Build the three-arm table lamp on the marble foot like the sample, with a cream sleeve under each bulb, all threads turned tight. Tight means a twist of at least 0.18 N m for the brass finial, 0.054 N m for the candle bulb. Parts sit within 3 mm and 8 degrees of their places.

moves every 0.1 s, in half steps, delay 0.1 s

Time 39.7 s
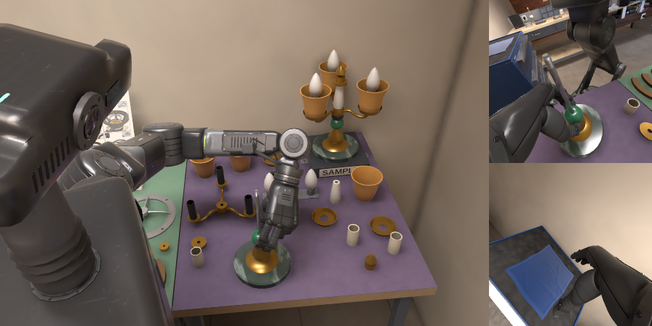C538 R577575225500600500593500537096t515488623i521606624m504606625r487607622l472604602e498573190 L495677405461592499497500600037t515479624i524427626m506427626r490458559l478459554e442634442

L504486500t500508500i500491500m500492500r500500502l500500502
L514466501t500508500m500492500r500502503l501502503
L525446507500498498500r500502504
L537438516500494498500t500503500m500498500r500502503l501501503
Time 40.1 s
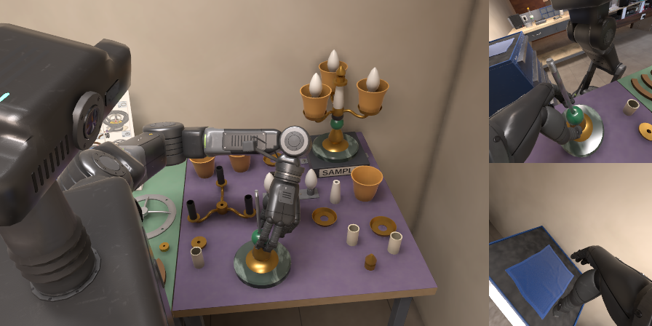C538 R577575225500600500593499537096t515488623i521606624m504606625r487607622l472604602e498573190 L497673405461592499497500600053t515486624i524419626m506419625r490459562l478461556e444633442

L541446533502488496500r500500502
L537466548505482494500r500500502
L525482571505474490500r500500502l500500501e487474513
L508492595507468489500l500500501e462468518
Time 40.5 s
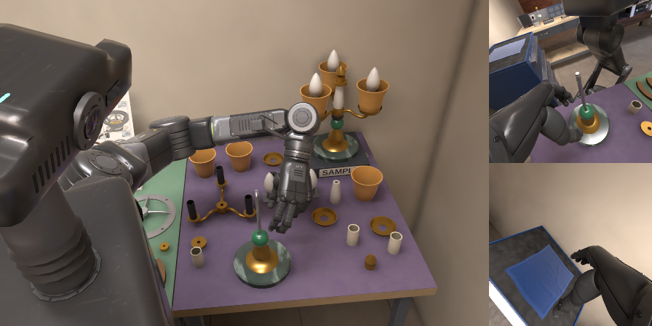C538 R577575225500600500593500537096t515488623i521606624m504606625r487607622l472604602e498573190 L505664412464593497487498599055t515488624i524418626m506418625r490460565l479461558e447629443

L494494612507464487500
L489494620507464487500
L489494620509462487500
L489494618509462487500
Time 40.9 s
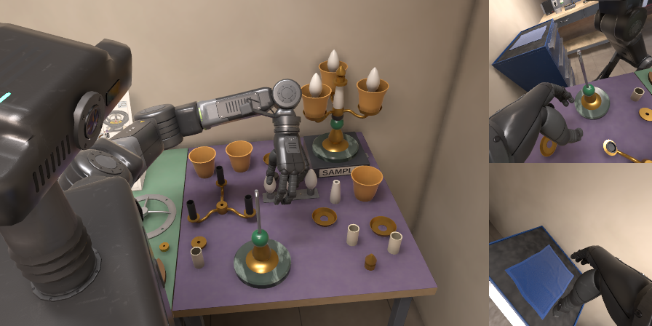C538 R577575225500600500593499537096t515488623i521606624m504606625r487607622l472604602e498573190 L505663434473596494463496593055t515488624i524418626m506418625r490460566l479461559e437623446

L491494618509462487500
L492496616509464487500
L494506612509462487500
L497520604509462487500
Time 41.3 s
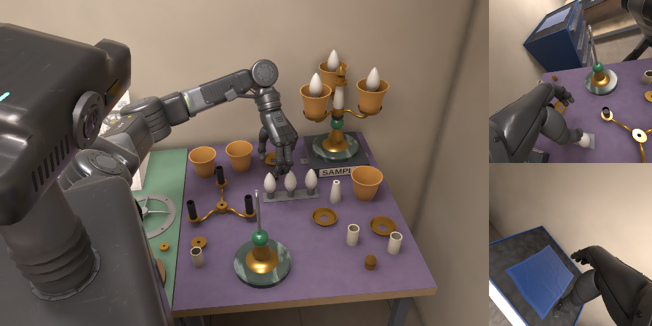C538 R577575225500600500593499537096t515488623i521606624m504606625r487607622l472604602e498573190 L503662458484599494439495579055t515488624i524418626m506418625r490460566l479461559e432620447

L500542595509462487500
L503562583509464487500
L506578571509464487500
L510586561509466489500e503524492
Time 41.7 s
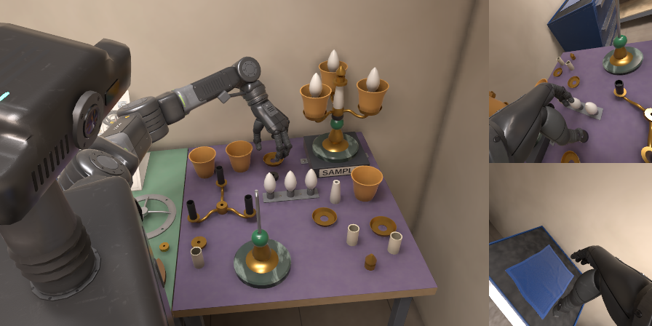C538 R577575226500600500593499537096t515488623i521606624m504606625r487607622l472604602e498573190 L504671477494600496421498561055t515488624i524418626m506418625r490460566l479461559e432623446

L509580547507474491500e511524493
L505564525505486494500
L503540506
L502518500
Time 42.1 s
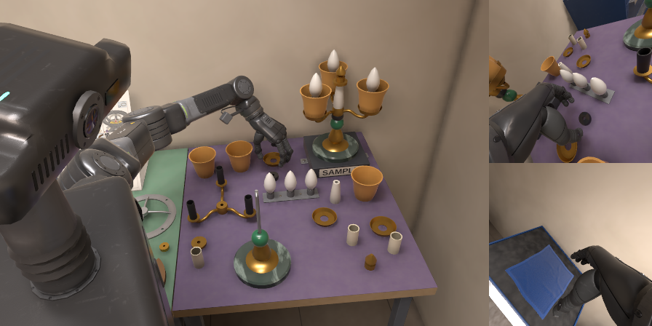C538 R577575226500600500593500537096t515488623i521606624m504606625r487607622l472604602e498573190 L505686485500600499412500548055t515488624i524418626m506418625r490460566l479461559e434627445

hold
hold
hold
hold
hold
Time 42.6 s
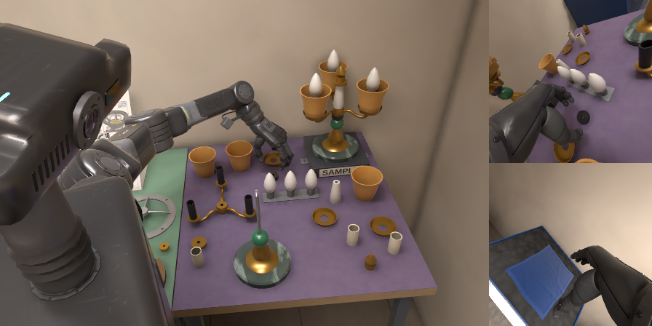C538 R577575226500600500593500537096t515488623i521606624m504606625r487607622l472604602e498573190 L505687485500600500412500548055t515488624i524418626m506418625r490460566l479461559e434627445

L502498498
hold
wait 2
L500516498t500498500i500501500m500501500
L500532496t500494500i500503500m500503500r500499499l500500499
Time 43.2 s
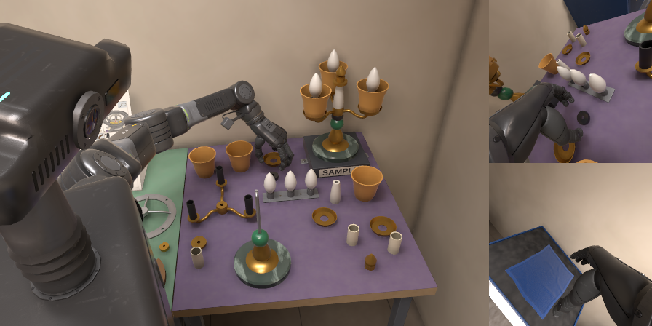C538 R577575226500600500593500537096t515488623i521606624m504606625r487607622l472604602e498573190 L506688485500600500412500548055t515488624i524418626m506418625r490460566l479461559e434627445

L501546494t500498500i500502500m500502500r500500501l500500501
L500546498t500497500i500502500m500502500r500500501l501500500
L500538498t500501500
L500524500m500501500
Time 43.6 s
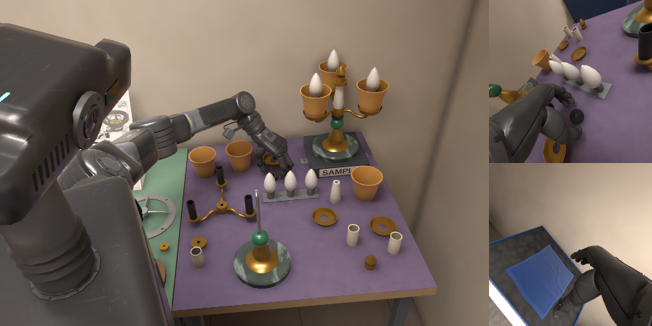C538 R577575226500600500593500537096t515488623i521606624m504606625r487607622l472604602e498573190 L505697484500600500412500548049t515485624i524421626m506420625r490460566l479461559e437631443

L500510500t500501500
hold
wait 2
Lt500495500i500506500m500506500
Lt500489500i500512500m500511500
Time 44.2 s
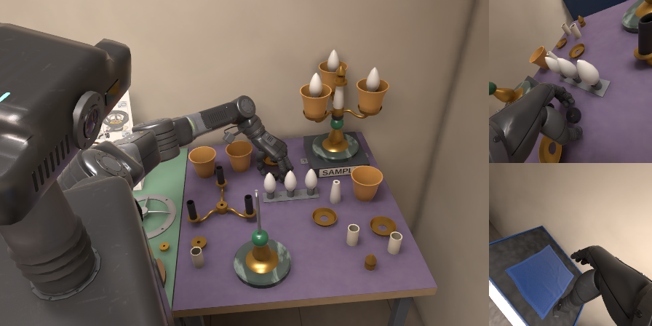C538 R577575226500600500593500537096t515488623i521606624m504606625r487607622l472604602e498573190 L505698484500600500412500548049t515485624i524421626m506421625r490460566l479461559e438632443

Lt500488500i500513500m500512500
Lt500490500i500506500m500505500
Lt500502500
Lt500497499i499503499m500502499r500500499
